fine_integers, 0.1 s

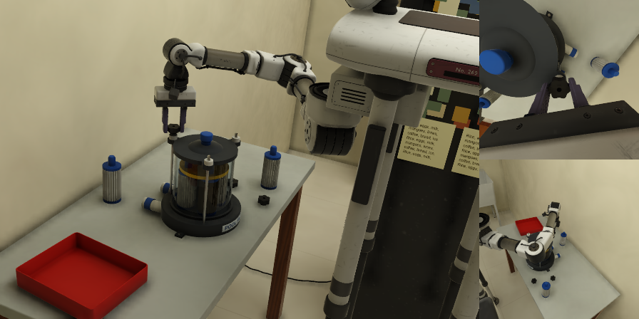R 701 -58 260, 0 0 -100, 77 64 0, 37. Base. Camera -6 1224 880, 32 -84 -43, -91 -40 9
70126,-5780,26031,13309,28457,21,3679,0,0,0

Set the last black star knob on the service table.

70118,-5766,26083,5349,30850,-82,0,4,-1,1
